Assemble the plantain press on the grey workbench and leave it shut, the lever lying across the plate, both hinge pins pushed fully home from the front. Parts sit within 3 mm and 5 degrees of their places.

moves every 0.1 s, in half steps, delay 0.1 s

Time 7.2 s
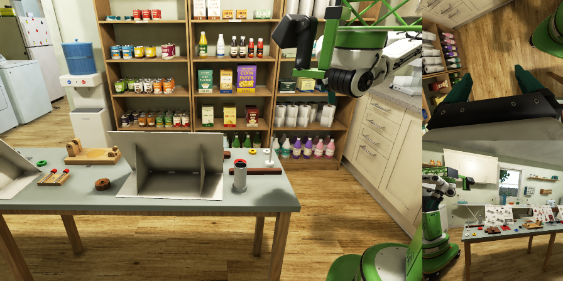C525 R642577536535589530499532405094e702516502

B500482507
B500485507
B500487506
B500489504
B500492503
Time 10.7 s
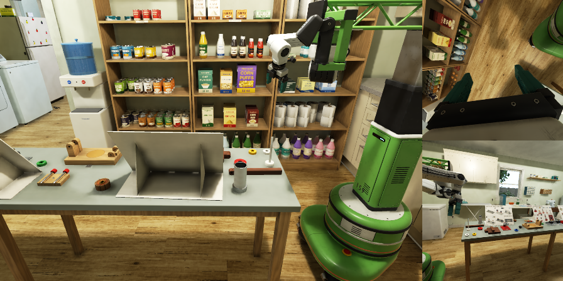C525 R585577586507589545561532427094e653516600

B516436561
B516436561
B517435562
B517434563
B517433564
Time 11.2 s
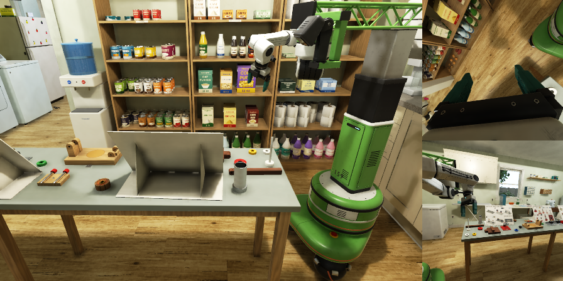C525 R560577591497589546576532444094e622516620

B517433565
B517433565
B517432565
B517432565
B518432565
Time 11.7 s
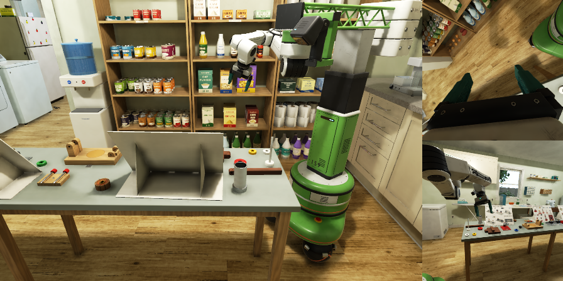C525 R533577590485589544588532464094e586516633

B518432565
B517433564
B517433564
B517433564
B517434563
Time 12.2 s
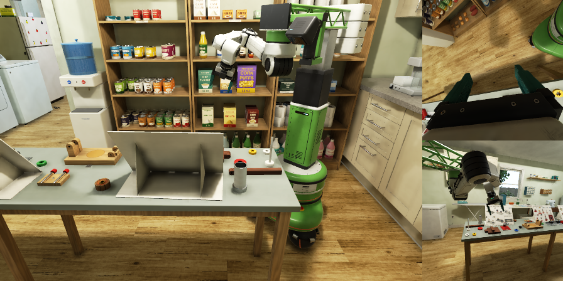C525 R507577581475589539594532487094e547516636

B516435562
B516436562
B516437561
B516438559
B515439558
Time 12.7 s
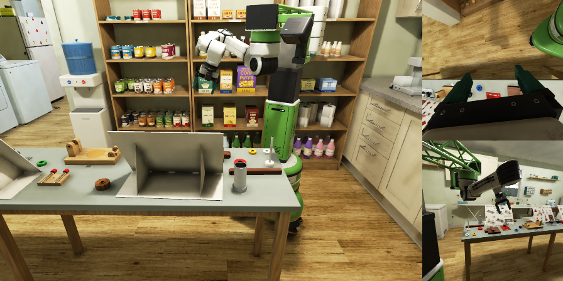C525 R485577568467589532594532509094e512516631

B515440557
B515442556
B514443554
B513445552
B513447551
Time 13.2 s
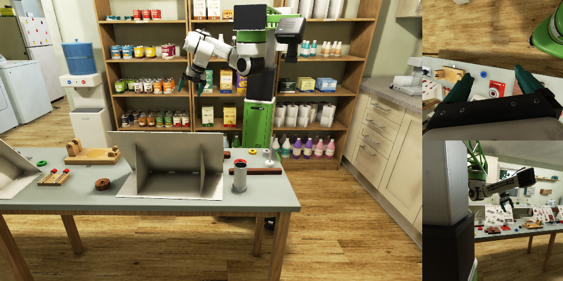C525 R468577552461589524590532528094e481516619

B513449549
B512451547
B511453545
B510455543
B510457541
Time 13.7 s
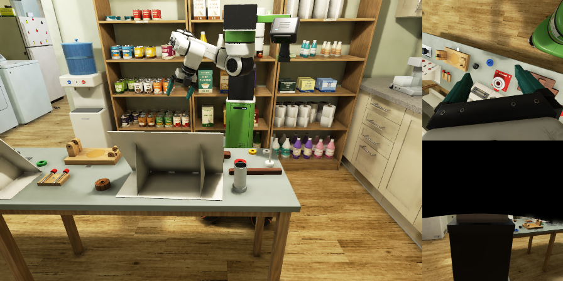C525 R457577536457589517584532544094e458516604

B510459539
B509462536
B508465534
B507467532
B507469529
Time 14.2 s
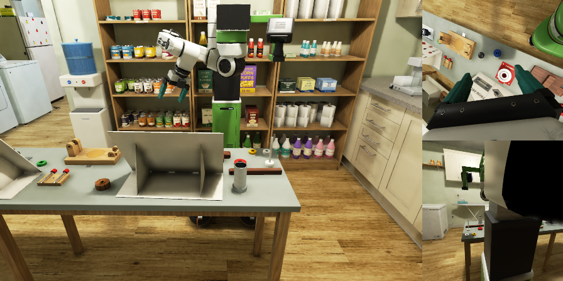C525 R451577522455589511577532555094e443516590

B506472526
B505475523
B505478521
B504481519
B503483516
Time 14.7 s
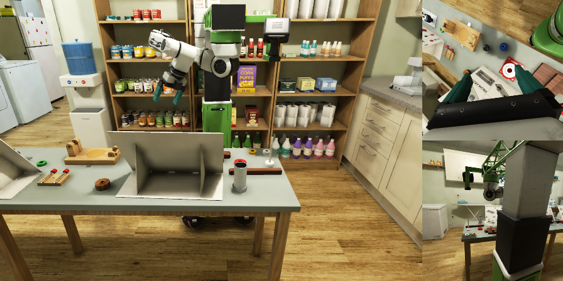C525 R448577513455589507572532562094e433516580

B503486513
B503489510
B502492507
B501495504
hold
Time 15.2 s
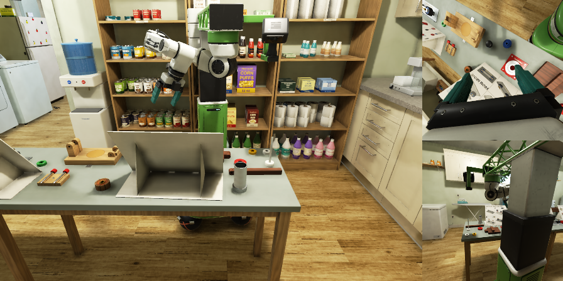C525 R447577509454589505570532564094e430516576

hold
hold
B499499501
B497498503
B495496505
B492494508
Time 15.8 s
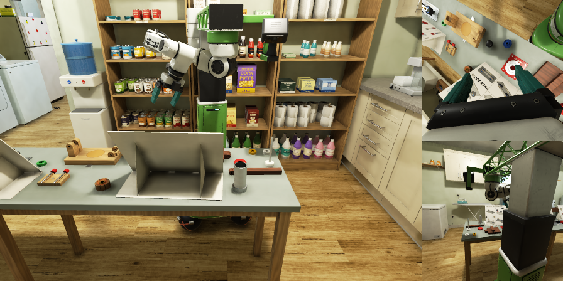C525 R447577510454589505569532564094e429516576

B489491511
B487489515
B484487518
B481485520
B479482523
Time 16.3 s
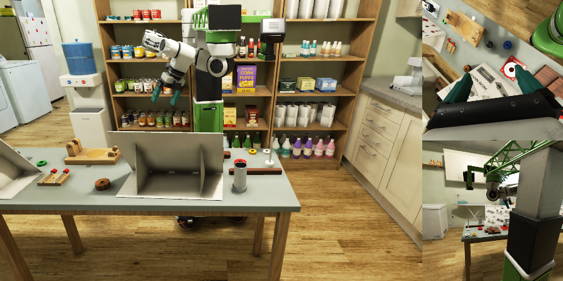C525 R446577513454589503566532568094e425516579

B477480525
B474478528
B471476531
B470475533
B469473534
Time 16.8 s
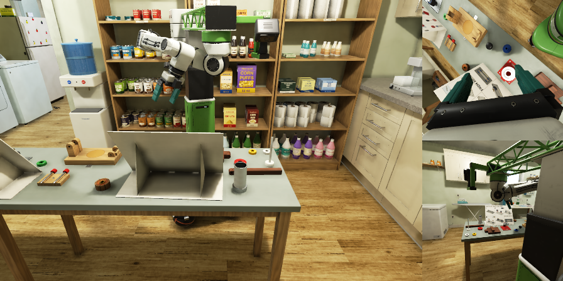C525 R445577520454589498558532575094e416516583

B466471536
B464469538
B464468540
B463468542
B461467543
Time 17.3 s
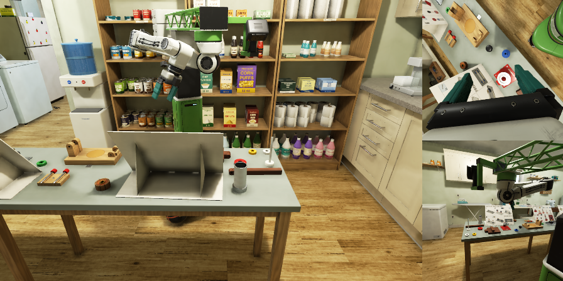C525 R442577528455589491547532582094e404516586

B460465543
B459464544
B459464545
B459464546
B459464546
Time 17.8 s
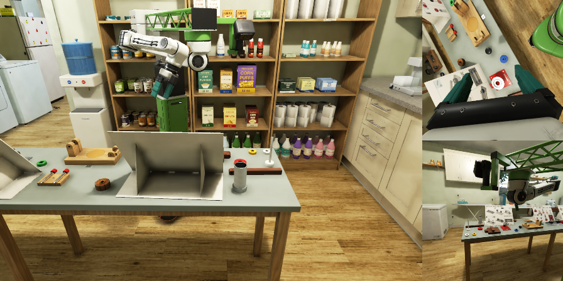C525 R436577538457589484532532589094e389516589

B458464545
B458464545
B459464546
B460464545
B460465544
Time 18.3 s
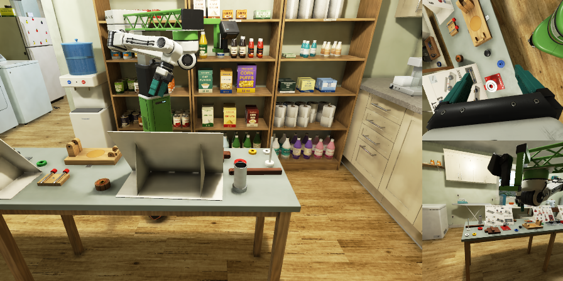C525 R430577546461589476516532593094e375516588

B460466543
B462467541
B463468540
B465469539
B466471537
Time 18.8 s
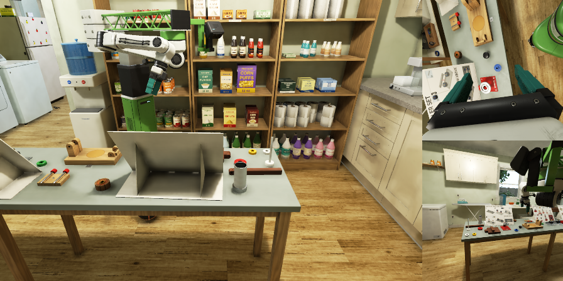C525 R422577553465589470501532595094e361516586

B467473535
B469474534
B472475532
B474477529
B475480526
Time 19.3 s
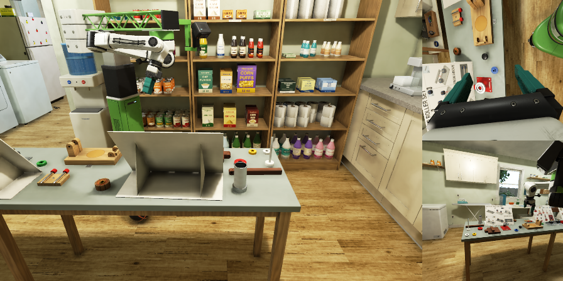C525 R416577557469589466489532594094e351516582

B478482523
B481483521
B483485519
B485488516
B488491512
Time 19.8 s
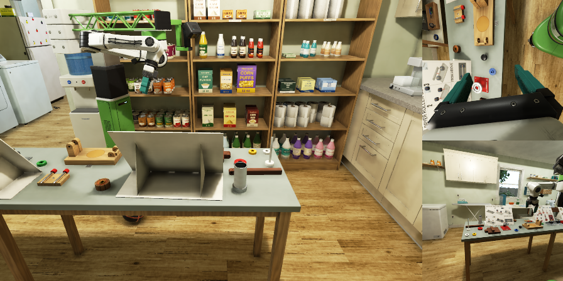C525 R411577560472589464481532593094e345516580

B491493509
B494495507
B497497504
hold
hold
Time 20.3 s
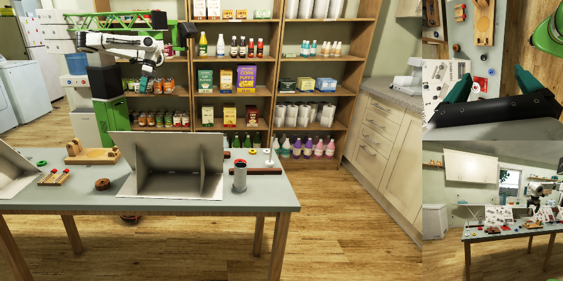C525 R409577561473589463479532592094e343516579

hold
R515506490501494502460
R531514477500486504500
R551522463499478507500
R566526453500472509500
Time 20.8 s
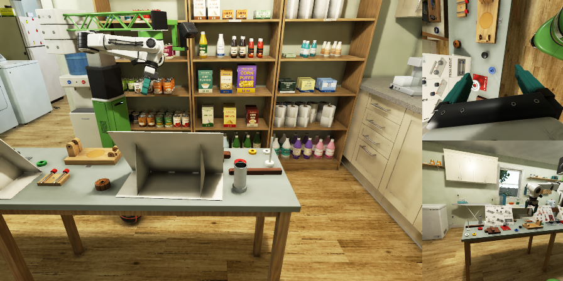C525 R415580556474588461469531590087e350517572

R577530448501468511500
R581534448499466512500
R585534450499466512500
R586534452501466511500
R586534454501464511500
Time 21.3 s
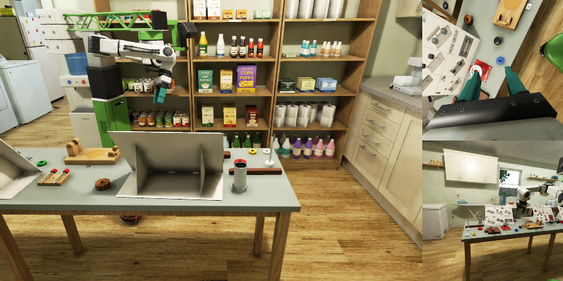C525 R437589542477586454441525577054e371521556

R586534456499464512500
R588534462499464512500
R588534466499466512500
R590534470501466511500
R591536476501464511500
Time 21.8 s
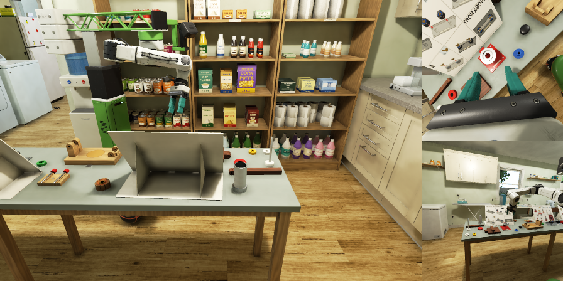C525 R460598532483584448418517554054e392526548

R593536484501464511500
R596536489498464510500
R597536496500466509500
R599538501501466511500
R597542505501466511500
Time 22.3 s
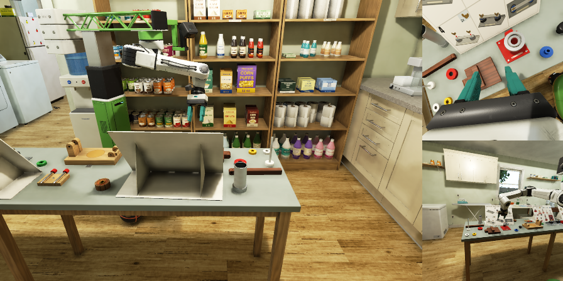C525 R485609529491583445404507525054e414532545

R591548503500466509500
R573562499499472507500
R554572495501480506500
R529566494
R511548495500496500500
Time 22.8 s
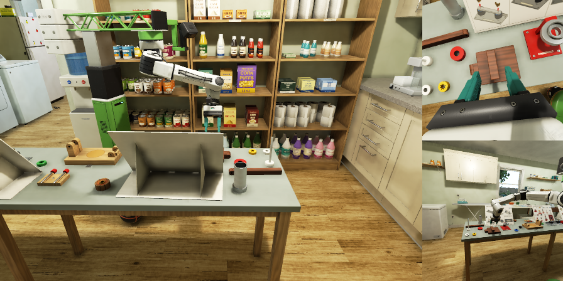C525 R503625529497583444400499505054e430543546

R501526497
R500508500
hold
hold
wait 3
R496514488
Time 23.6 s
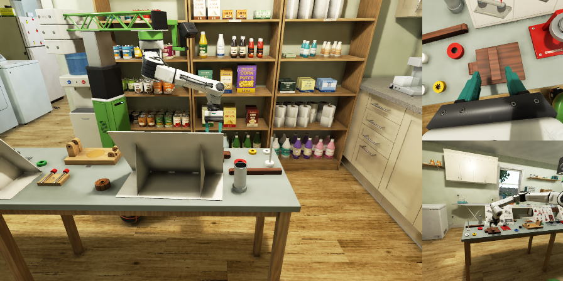C525 R503628529498583444400500504054e430545547

R494532476
R493550461
R493556456
R494552462
R497538472
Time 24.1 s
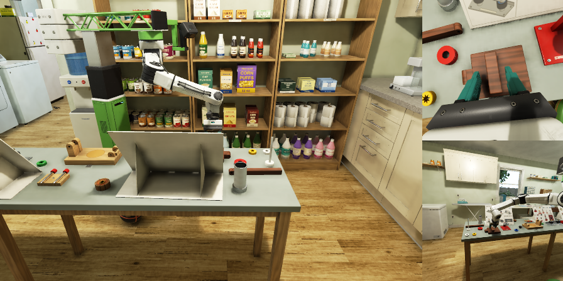C525 R501640519498583444400500504054e430552547

R500520487
hold
hold
R500498500500500500460
R500498500500500500460
R500500500500500500460
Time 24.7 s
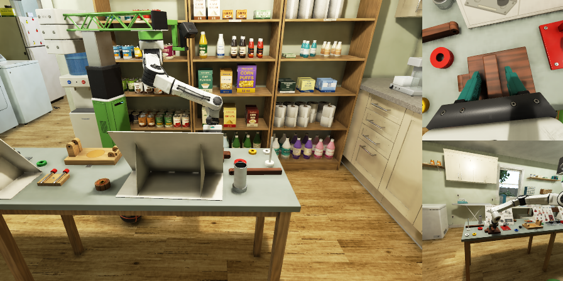C525 R501643518498583444400500504054e430554547

hold
R500500500500500500460
R500498500500500500461
hold
hold
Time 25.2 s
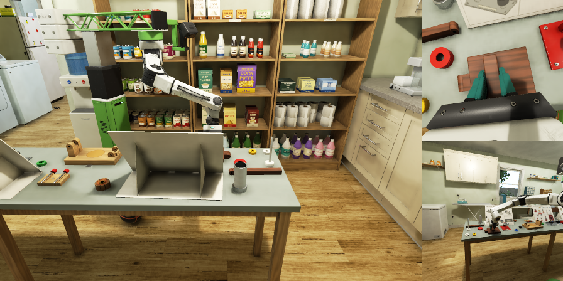C525 R501643518498583444400500504030e430554547

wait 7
R500496500
hold
hold
R501476502
R501452502
R498420501
R496400500
R489388501
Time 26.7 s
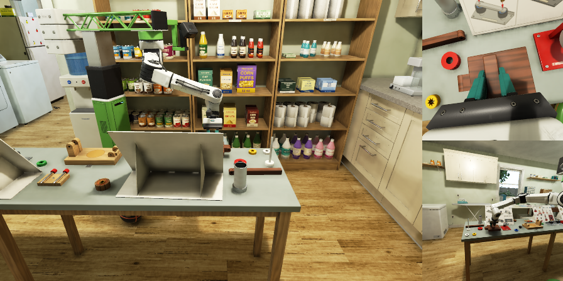C525 R501628518498583444400500504030e427545546

R476390501
R445408501
R416434502
R396464503503500501500e400456502
R387484504e394468507
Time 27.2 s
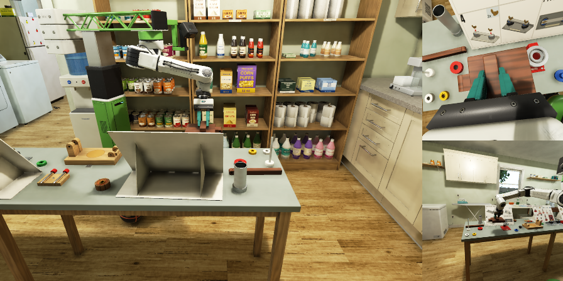C525 R485608519498583445400500504030e409530545

R383496504503500501500e390476513
R383500504503500501500e389480521
R383498504503500501500e391478529
R384498505503500501500e395478536
R384498505503500501500e392480544
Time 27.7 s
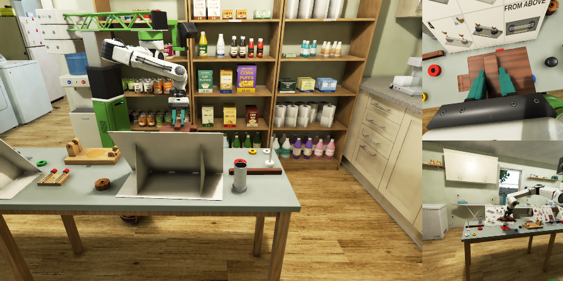C525 R454607520498585447400500503030e380524552

R386500504e396480551
R385500503503500501500e399480558
R386498504503500501500e401478566
R384498505503500501500e409476573
R384498505503500501500e415478579
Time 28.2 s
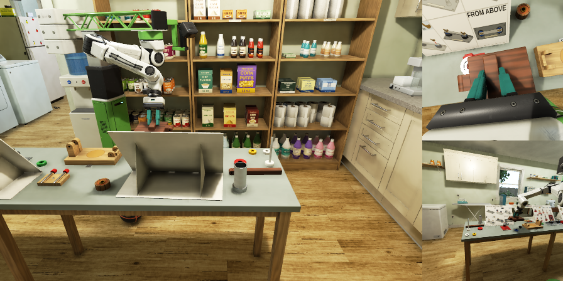C525 R424608521498586449400500503030e354519568

R385496503503500501500e421478583
R386498504e429478586
R386498504503500501500e440478585
R384498505e444478589
R383498504502500499500e454480586
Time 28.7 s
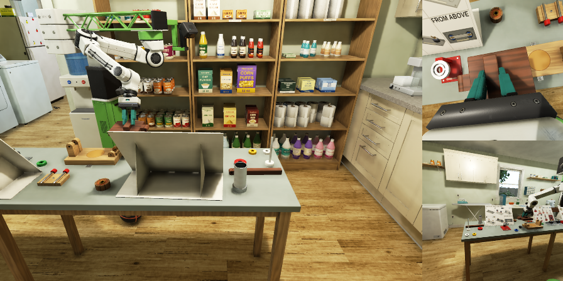C525 R393608522498587451400499502030e336513591

R385498503502500499500
R386500504503500501500
R388506505
R403530504
R423554503502500499500
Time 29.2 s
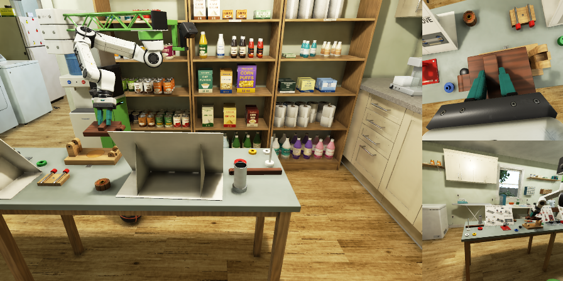C525 R364611524499588452400500502030e327513609

R456560502
R482550500501500502500
R498528501
hold
R501498502
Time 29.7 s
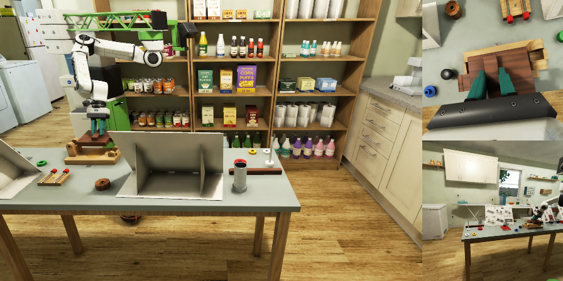C525 R358622524499588453400499502030e325521609

R500498500
hold
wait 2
R501502488
R498508474
R498516465
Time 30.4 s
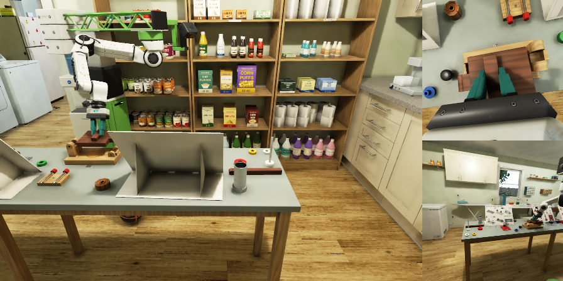C525 R358623521499588453400500502030e325523607

R497518463
R498520470
R497520477
R499516485
R500510491
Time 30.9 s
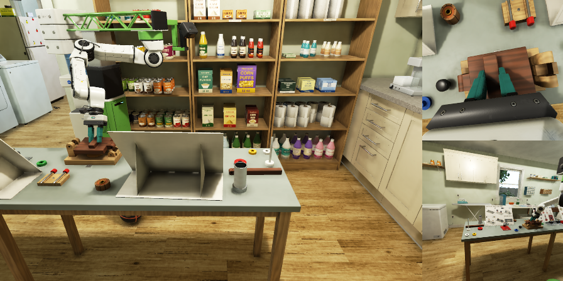C525 R358628514499588453400500502030e326529601

R497510499494500501500
R500514504488500499500
R499518507484500499500e489522519
R500520504487500500500e490530516
R502520504e495528507
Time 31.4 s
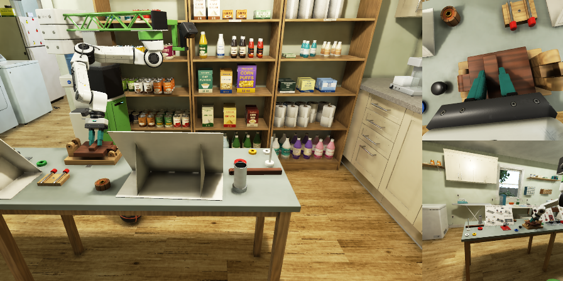C525 R357633514499584445400500501030e325534604

R501516502e497518504
R498508501498500501500e501508497
hold
hold
hold
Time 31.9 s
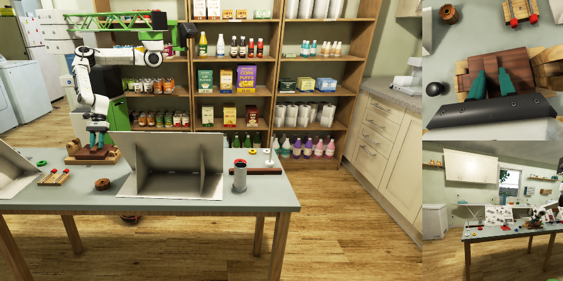C525 R358635514499583444400500502030e324537604

R500500500500500500516
hold
hold
hold
hold
hold
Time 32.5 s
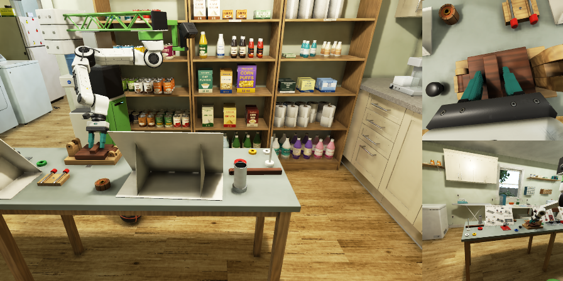C525 R358635514499583444400500502046e324537604

R500490504
R500474509
R494454505
R485436497502500499500
R469438475504500498483
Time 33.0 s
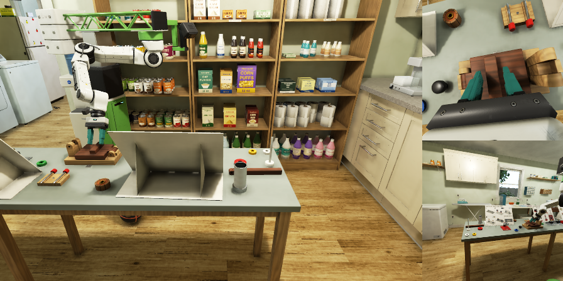C525 R356627515499583444400500502046e324529606

R452460446504500500500
R442484426
R439498419503500501500
R442512422502500499500
R450530429502500499500
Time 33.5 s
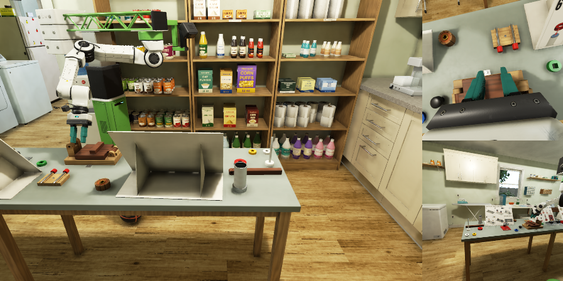C525 R342622497499585448400500502029e327533599

R465540448503500501500
R482542469
R493534486
hold
hold
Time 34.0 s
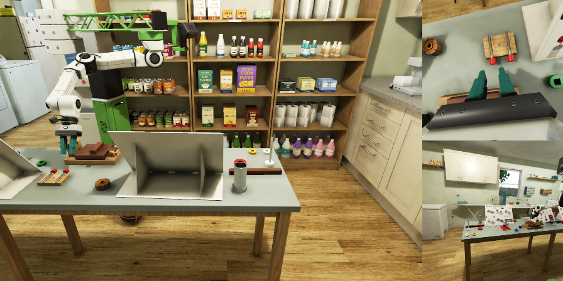C525 R337631489499586449400500502029e329545593

hold
hold
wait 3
R500518491
R499536480
R500556469
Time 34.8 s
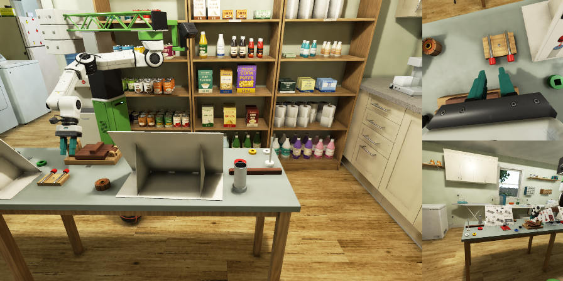C525 R337633488499586449400500502029e330548591

R499564462
R501558466
R501540475
R498520487
hold
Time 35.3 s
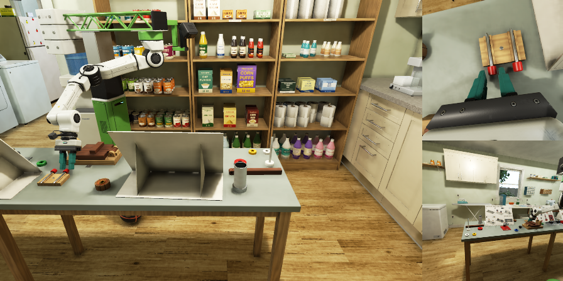C525 R337647480499586449400500502029e337561585

R500500500
R500500500500500500471
hold
hold
hold
hold
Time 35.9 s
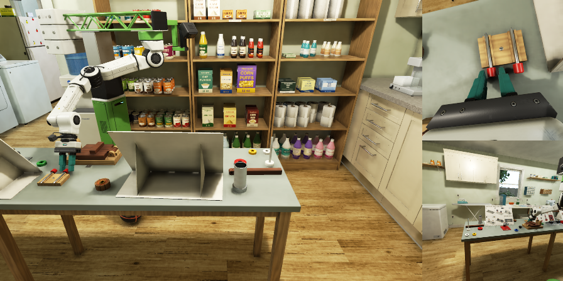C525 R336647480499586449400500502027e337561585

hold
hold
hold
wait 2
R500480500
R501460502
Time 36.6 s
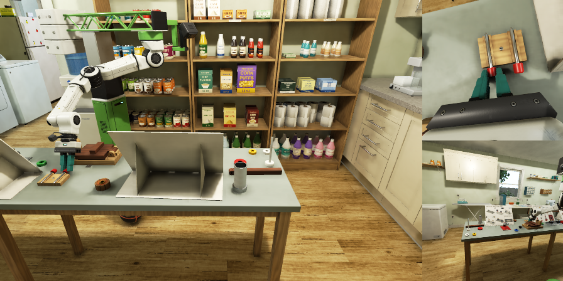C525 R336646480499586449400500502019e336560585

R504434507
R512420519
R524424542
R538444566
R546468582
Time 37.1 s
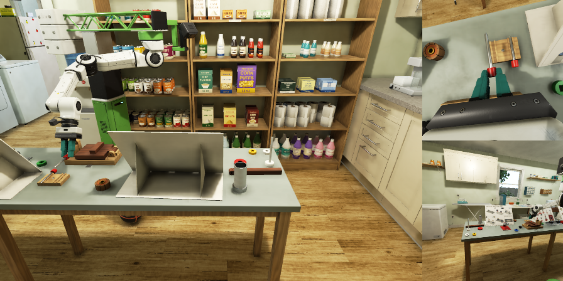C525 R341629488499586448400499502019e330541591

R550488589
R553498592
R556500593e494446528
R554502594
R553502592
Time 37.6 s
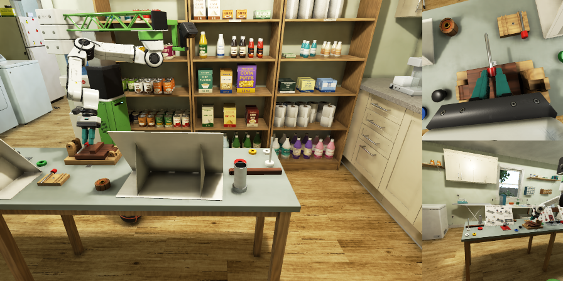C525 R355627512499586448400500502019e327525600

R553500592
R553500592
R553502592
R553502590
R553504590e482528545
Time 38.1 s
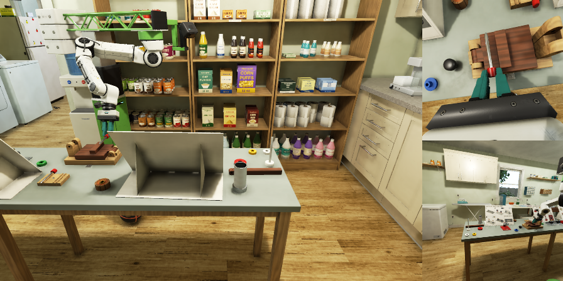C525 R369627536499586448400500502019e322527613

R551514586e485536537
R541540567500502500500e488562524
R526564543
R513564520
R505548506
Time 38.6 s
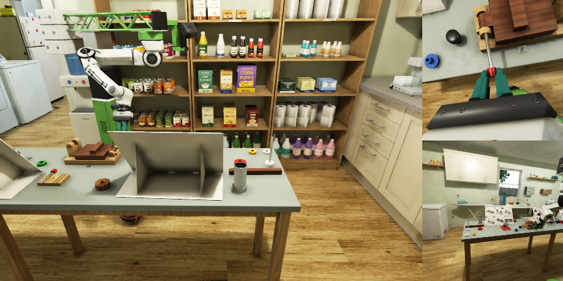C525 R378638551499586448400500503019e320543619

R502526499
hold
hold
hold
R500500500
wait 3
R499500494
